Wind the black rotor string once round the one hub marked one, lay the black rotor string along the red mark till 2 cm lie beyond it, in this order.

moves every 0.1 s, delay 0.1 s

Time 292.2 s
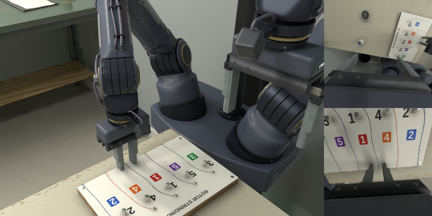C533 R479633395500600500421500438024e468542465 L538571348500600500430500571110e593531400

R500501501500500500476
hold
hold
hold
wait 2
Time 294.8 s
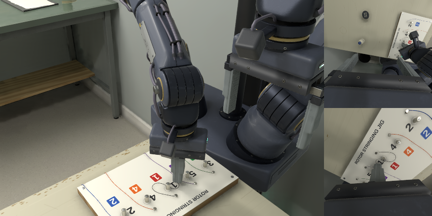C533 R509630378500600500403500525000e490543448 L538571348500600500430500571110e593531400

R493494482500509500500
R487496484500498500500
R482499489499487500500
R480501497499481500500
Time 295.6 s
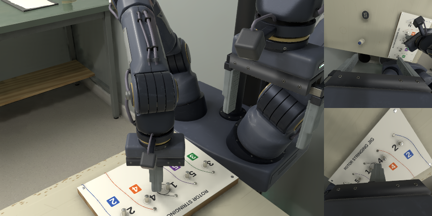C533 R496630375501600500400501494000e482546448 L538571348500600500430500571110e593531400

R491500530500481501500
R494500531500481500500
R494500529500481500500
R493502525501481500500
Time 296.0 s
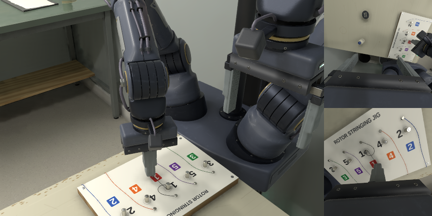C533 R493630388500600499406500466000e477541459 L538571348500600500430500571110e593531400

R494503521501481500500
R496505515500482500500
R497505510500483500500
R498503505500489500500
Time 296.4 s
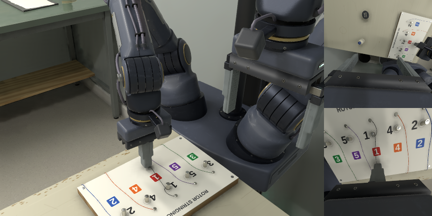C533 R491632394500600500419500441000e473541463 L538571348500600500430500571110e593531400

hold
hold
R500499501500500500515
hold
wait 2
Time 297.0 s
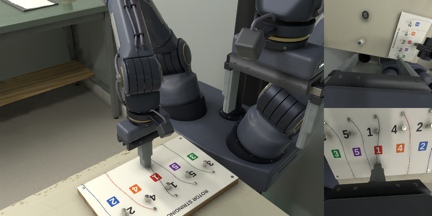C533 R490633394500600500421500438003e473541463 L538571348500600500430500571110e593531400

hold
hold
R500499501500500500505
R500494501
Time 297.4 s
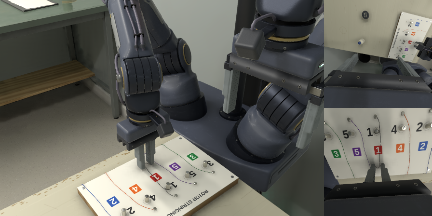C533 R490633394500600500421500438020e473541463 L538571348500600500430500571110e593531400

R500486501500500500520
R499475503
R497465506500500500526
R495456508
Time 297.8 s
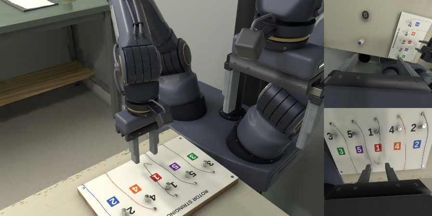C533 R490623395500600500421500438054e474539468 L538571348500600500430500571110e593531400

R494452509500500500526
R494459510
R494469508
R497483505
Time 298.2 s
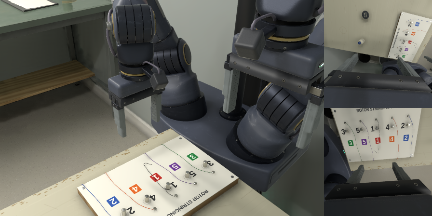C533 R487605399500600500421500438080e475535475 L538571348500600500430500571110e593531400

hold
hold
R500500501
hold
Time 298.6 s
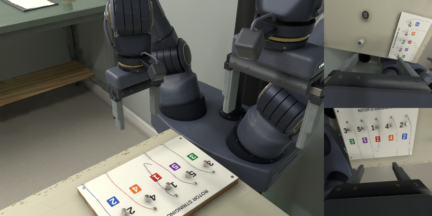C533 R487604399500600500421500438080e475535476 L538571348500600500430500571110e593531400

hold
hold
hold
hold
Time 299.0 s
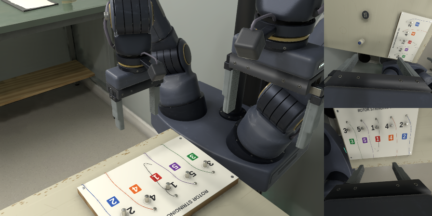C533 R487604399500600500421500438080e475535476 L538571348500600500430500571110e593531400

hold
hold
hold
hold
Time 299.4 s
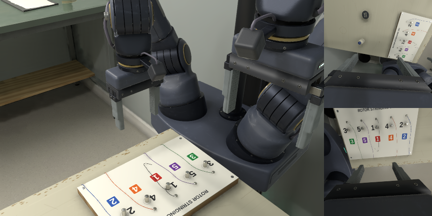C533 R487604399500600500421500438080e475535476 L538571348500600500430500571110e593531400

done
